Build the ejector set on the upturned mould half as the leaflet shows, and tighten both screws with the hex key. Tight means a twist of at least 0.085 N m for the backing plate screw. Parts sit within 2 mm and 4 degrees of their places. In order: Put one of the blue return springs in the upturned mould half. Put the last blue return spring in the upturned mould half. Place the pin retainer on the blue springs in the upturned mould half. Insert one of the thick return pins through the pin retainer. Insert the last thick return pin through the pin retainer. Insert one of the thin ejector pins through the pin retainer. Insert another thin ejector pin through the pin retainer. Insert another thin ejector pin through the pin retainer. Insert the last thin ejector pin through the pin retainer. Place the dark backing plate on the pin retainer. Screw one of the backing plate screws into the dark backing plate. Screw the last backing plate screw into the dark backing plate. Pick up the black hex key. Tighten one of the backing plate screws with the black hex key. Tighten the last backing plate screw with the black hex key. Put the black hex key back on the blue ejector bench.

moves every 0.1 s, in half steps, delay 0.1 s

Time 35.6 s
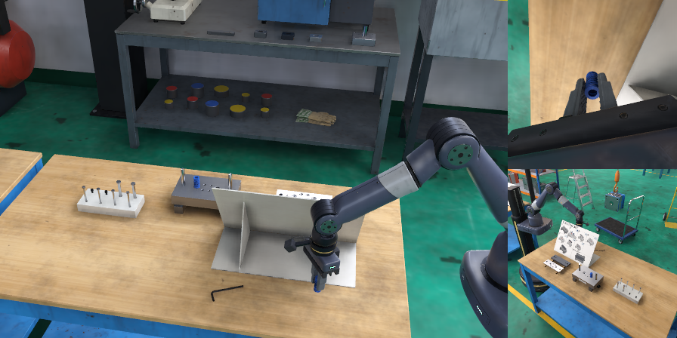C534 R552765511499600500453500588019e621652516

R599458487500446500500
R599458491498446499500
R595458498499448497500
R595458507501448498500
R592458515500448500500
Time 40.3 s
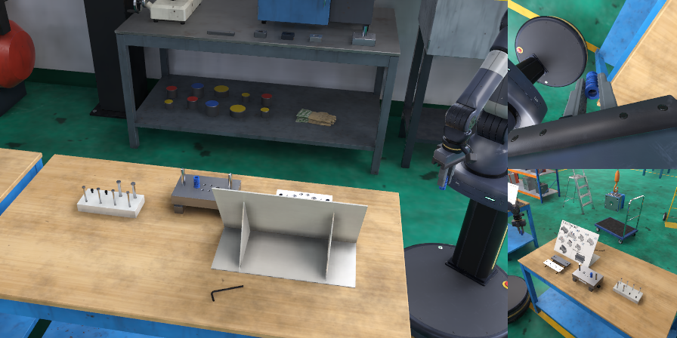C534 R653743603500600500419500441019e697631650

B471451540
B472454537
B474458534
B477461532
B479465528
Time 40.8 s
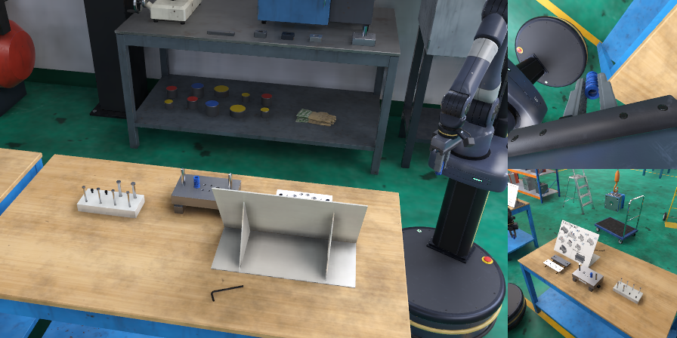C534 R655743622500600500428500430019e692631675

B481470524
B484475521
B487479517
B490484513
B493489509
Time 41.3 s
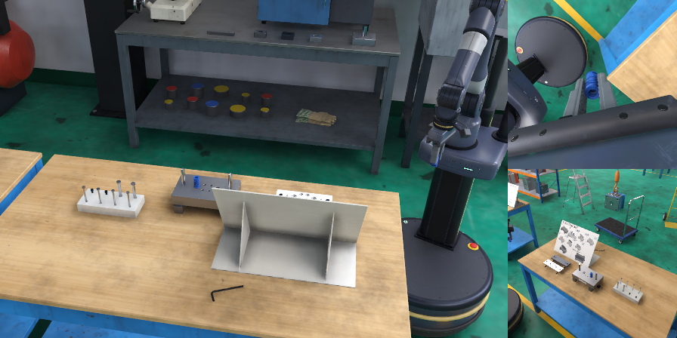C534 R654743632500600500434500425019e688631688

B496494505
B499497502
B501496501
B502492502
B503487503
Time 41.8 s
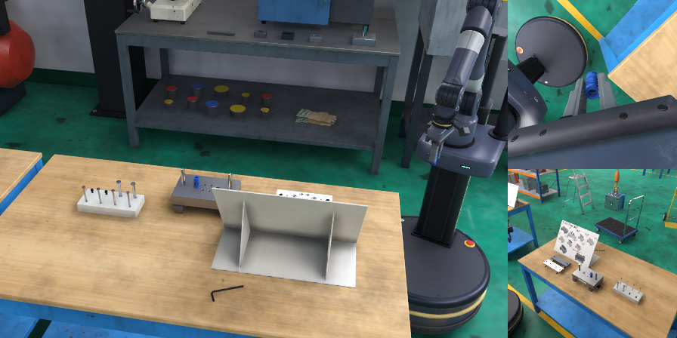C534 R653743633500600500435500424019e685631690

B504482504
B505477505
B505472506
B506468507
B508464508
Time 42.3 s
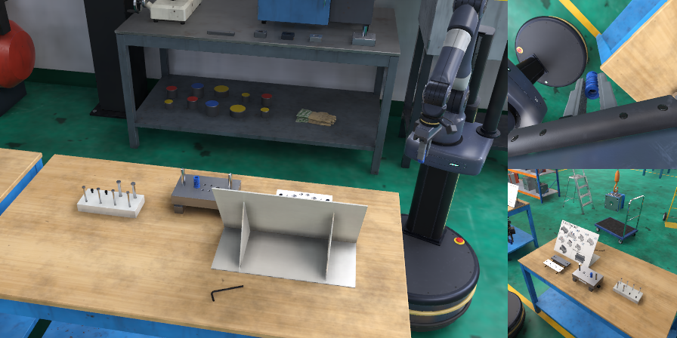C534 R642743637500600500436500423019e673631694

B509460508
B509455510
B510451511
B511448511
B512445512
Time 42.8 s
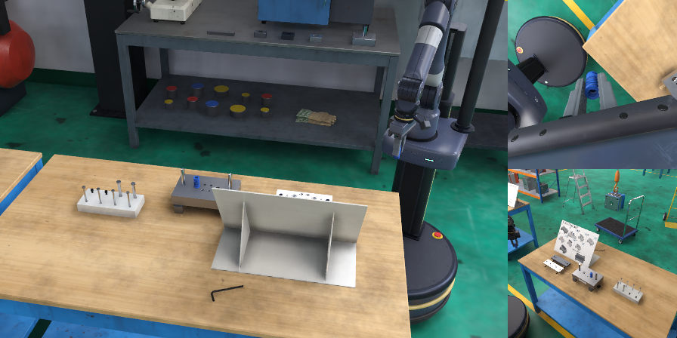C534 R620743643500600500439500421019e650631701

B513441513
B513439513
B513436514
B514436514
B515431515
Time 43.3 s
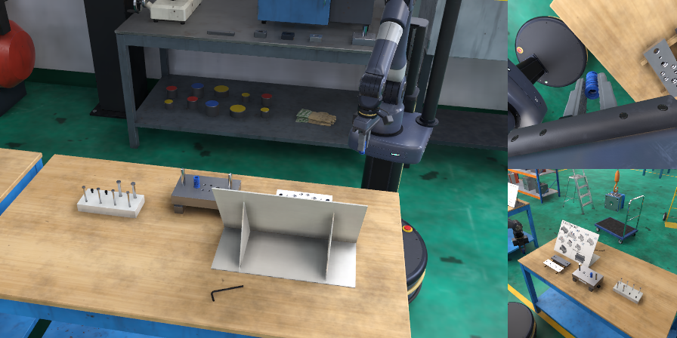C534 R592743650500600500443500418019e617631709

B515430516
B515430516
B515430515
B515429515
B516428516
